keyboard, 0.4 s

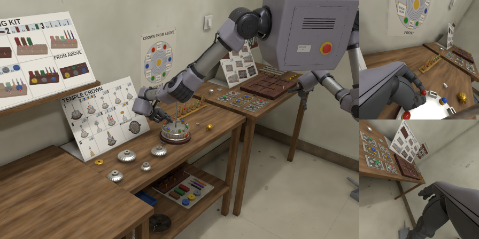R 687 700 1661, 34 92 20, 10 -25 96, 96, tips 15 -12 123, 26 105 124, 5 106 125, -16 106 122, -40 102 103. L -10 818 1603, 80 60 8, 23 -17 -96, 3, tips 15 -33 125, 21 -57 126, 5 -45 66, -12 -42 58, -27 -39 53. Base. Camera 888, 2 45 89, 100 -5 0

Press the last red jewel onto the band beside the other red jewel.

L> a1 f2 x3
